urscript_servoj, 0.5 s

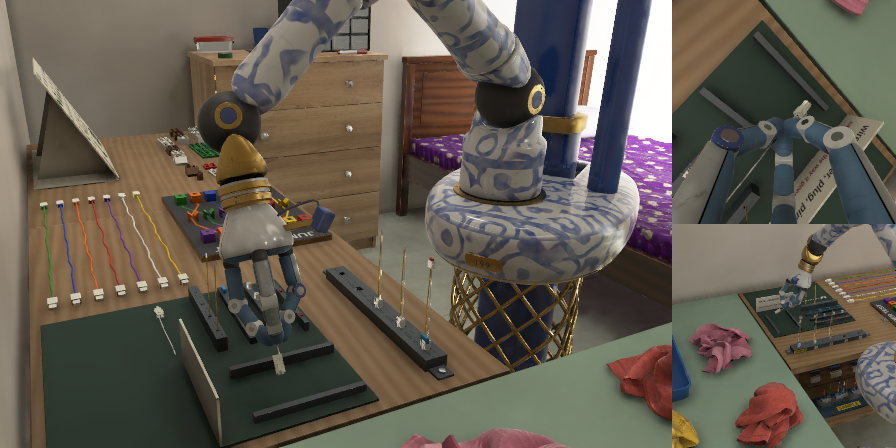R joints 18 45 -3 90 39 49 -31, 596 -86 63, 20 39 -90, 95 -30 8, 0, tips 0 -7 146, 6 3 145, -8 4 147. Torso joints 480. Camera 1073 298 430, -79 -50 -36, -54 84 1
servoj([0.3229, 0.7830, -0.0573, 1.5655, 0.6727, 0.8624, -0.5433])
rq_move(255)
set_thumb([0.000, -0.007, 0.146])
set_index([0.006, 0.003, 0.145])
set_middle([-0.008, 0.004, 0.147])
set_torso([0.480])

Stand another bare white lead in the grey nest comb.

servoj([0.1151, 0.7327, -0.2966, 1.6094, 0.4963, 1.0581, 0.0511])
set_thumb([0.000, -0.004, 0.145])
set_middle([-0.005, 0.000, 0.145])
